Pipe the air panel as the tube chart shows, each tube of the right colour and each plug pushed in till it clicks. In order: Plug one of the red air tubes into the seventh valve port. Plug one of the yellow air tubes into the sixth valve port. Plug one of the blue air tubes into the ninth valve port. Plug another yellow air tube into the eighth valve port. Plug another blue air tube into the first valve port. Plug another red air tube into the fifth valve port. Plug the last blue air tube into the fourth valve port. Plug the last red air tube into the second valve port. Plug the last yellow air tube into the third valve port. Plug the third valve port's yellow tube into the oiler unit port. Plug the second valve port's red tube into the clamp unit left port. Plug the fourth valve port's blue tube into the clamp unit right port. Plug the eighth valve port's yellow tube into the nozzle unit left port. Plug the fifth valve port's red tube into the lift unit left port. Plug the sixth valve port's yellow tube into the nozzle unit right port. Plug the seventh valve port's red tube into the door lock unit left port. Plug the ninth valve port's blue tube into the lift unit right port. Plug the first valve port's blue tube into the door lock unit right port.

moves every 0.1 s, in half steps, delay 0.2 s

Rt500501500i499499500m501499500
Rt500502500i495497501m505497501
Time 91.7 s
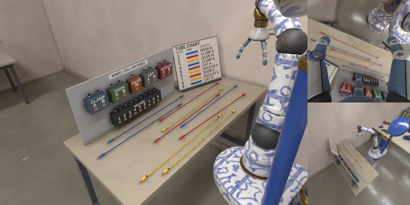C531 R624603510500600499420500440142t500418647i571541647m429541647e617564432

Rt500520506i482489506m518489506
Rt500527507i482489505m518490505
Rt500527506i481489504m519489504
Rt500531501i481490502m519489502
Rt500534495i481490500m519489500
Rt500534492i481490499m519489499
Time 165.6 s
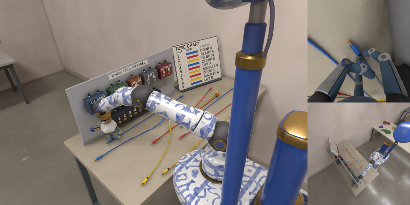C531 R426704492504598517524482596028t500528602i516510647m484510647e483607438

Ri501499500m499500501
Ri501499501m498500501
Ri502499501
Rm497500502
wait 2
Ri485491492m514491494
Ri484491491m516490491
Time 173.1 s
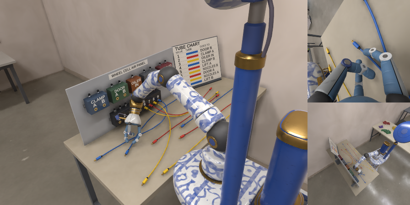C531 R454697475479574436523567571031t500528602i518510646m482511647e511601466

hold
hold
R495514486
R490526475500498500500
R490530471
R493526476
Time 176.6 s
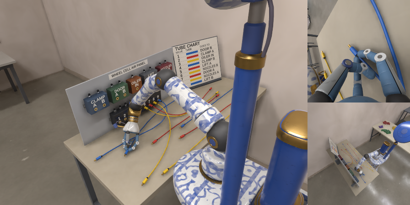C531 R451703468480574436523567571015t500528602i509500643m491500643e509602465

R505458514500530500500
R505468514500536498500
R505474512500536498500
R505478510500538500500
R505478512500538500500
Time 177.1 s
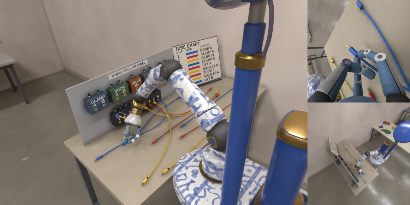C531 R452692471465575444541566563015t500528602i509500643m491500643e516590462

R505478512500538498500
R505478512500538498500
R505478510502536500500
R505478510502536500500
R505482512500538498500
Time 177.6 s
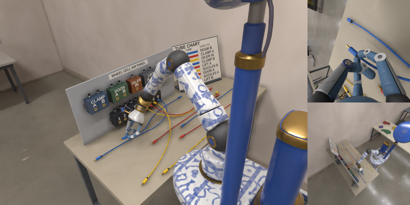C531 R453686475448575460560566545015t500528602i509500643m491500643e523579457

R505484512500538498500
R505486512502538498500
R505488512502536498500
R503490514500538498500
R503494514500538500500
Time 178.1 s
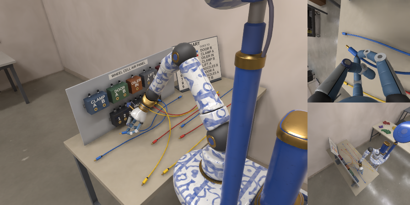C531 R453682479438577481573564522015t500528602i509500643m491500643e527571451

R505496514500538500500
R505498516500538498500
R503498516500538498500
R503498516500536498500
R505498516500536498500
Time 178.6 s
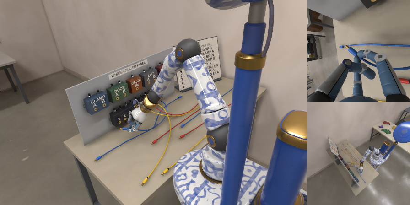C531 R454681484436577503577564494015t500528602i509500643m491500643e530567447

R505500516500538498500
R505502514500538498500
R503500514500538498500
R501498516500538498500
R501498516500540498500
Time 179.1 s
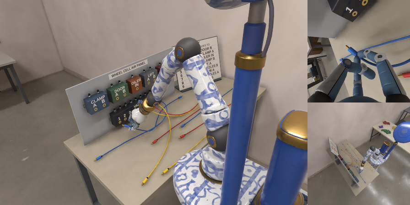C531 R455681488441578522572563471015t500528602i509500643m491500643e529566443

R501500518500540498500
R495504522500536500500
R482514533500530500500
R470522542500522498500e435534486
R468524538502514498500
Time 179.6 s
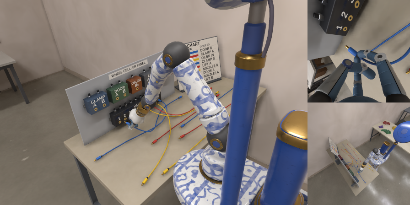C531 R454683495454579541558561446015t500528602i509500643m491500643e515567432

R472520530502506500500
R483510519
R494504508
hold
hold
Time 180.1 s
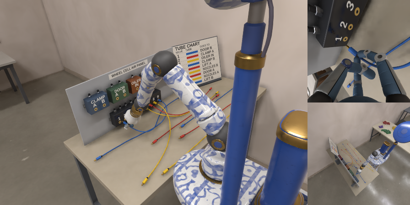C531 R449687501457579544555561443015t500528602i509500643m491500643e507573433

hold
R490512509496504496500
R481524517492508492500
R477522523494508492500
R479510521496504496500
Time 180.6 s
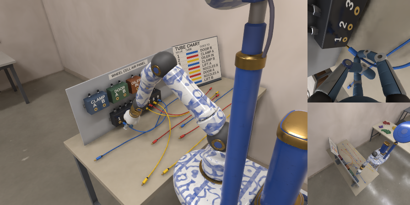C531 R447690503460581543555558440015t500528602i509500643m491500643e506575437

R487502511
hold
R500498500
hold
hold
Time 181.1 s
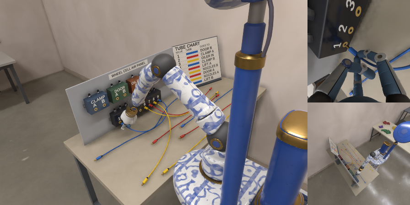C531 R444691506463583542555556438015t500528602i509500643m491500643e506578441

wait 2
R500500502
R498500504
R496500506502502500500
R494500506
R492500506
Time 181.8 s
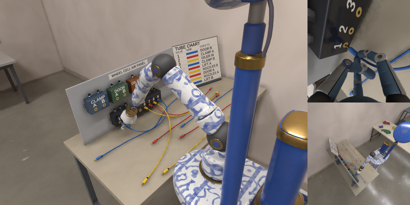C531 R444691507463583542554556438015t500528602i509500643m491500643e506578441

R492500506
R491496511
R485492515
R481492521
R479494521
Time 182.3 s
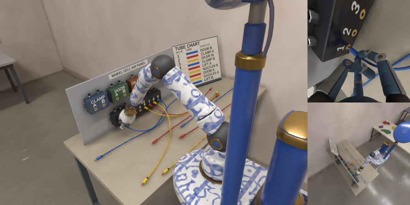C531 R442691509463583543554556438016t500528602i509503643m491503643e506580443

R479494521
R479496521t500499498m513492492e510512525
R483498517t500500499m513492492e507510520
R489500515e500506508
R496502504t500500501e496498494
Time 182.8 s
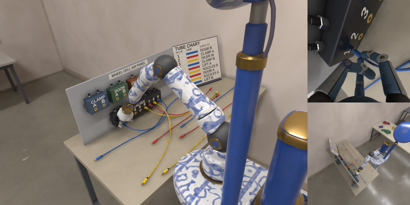C531 R439690511464583542555556437021t500528601i510510645m492511644e508581448

R504504494e495492484
R511506487t500500501e491492481
R515508485e489492479
R511506489e491496485
Re498498492
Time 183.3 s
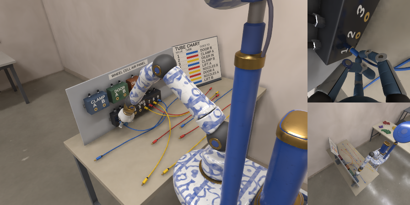C531 R441691509463582543554557438015t500528602i510500643m491502643e506580444

hold
hold
hold
Ri507504499m493504499
hold
Ri507505499m493505499
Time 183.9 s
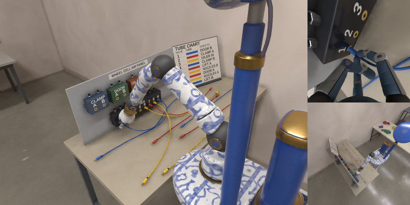C531 R441692509463582543554557438016t500528602i510499642m490500642e506580444

Ri510508502m490507502
Ri506507504m494507504
Rt500500498i502506504m498505504
Ri499503503m501503503
hold
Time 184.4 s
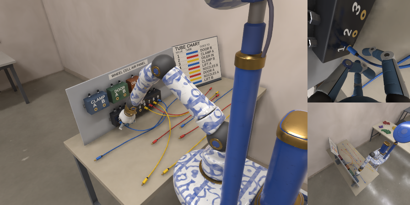C531 R442691508463582543554557438033t500528602i520509645m480509645e506579443

hold
hold
R511476487t500500501m501500500
R525454476500498502500
R538446472500488502500t500500502
R547454475500478500500
